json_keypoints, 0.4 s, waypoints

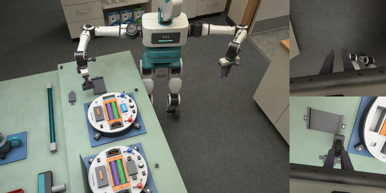R 344 -578 146, 0 0 -100, 95 31 0, 17. L 382 399 208, 0 0 -100, 32 -95 0, 25. Base. Camera 1573 -201 1440, -64 2 -77, 4 100 -1
{"right": {"points": [344.5, -577.1, 265.9, 326.6, -583.4, 145.9, 362.0, -571.9, 145.8]}, "left": {"points": [382.7, 398.8, 327.6, 389.8, 377.5, 207.6, 375.1, 420.2, 207.6]}, "base": [0.0, 0.0, 0.000]}

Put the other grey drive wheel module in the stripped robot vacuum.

{"right": {"points": [430.8, -437.8, 281.9, 420.3, -440.8, 162.0, 440.1, -435.7, 161.9]}, "left": {"points": [382.4, 399.2, 327.6, 389.8, 377.6, 207.7, 375.1, 420.3, 207.6]}, "base": [-0.1, 0.0, 0.000]}
